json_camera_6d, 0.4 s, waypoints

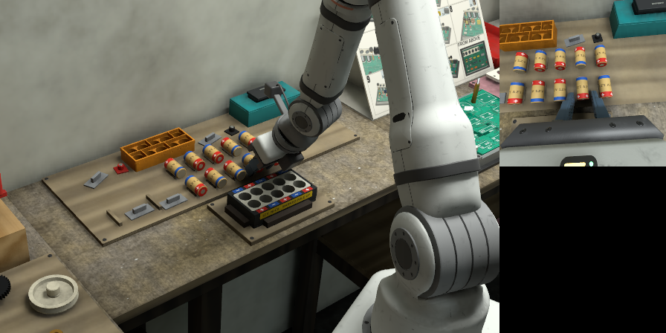R 19 -2 1480, -40 41 82, 78 -32 54, 32. Camera 848, 5 -83 -56
{"arm": {"position": [0.019, -0.002, 1.480], "rotation": [-0.483, -0.855, 0.189, 0.781, -0.322, 0.536], "gripper": 0.032}}

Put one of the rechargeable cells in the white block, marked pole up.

{"arm": {"position": [0.019, -0.002, 1.480], "rotation": [-0.483, -0.855, 0.189, 0.780, -0.323, 0.536], "gripper": 0.011}}
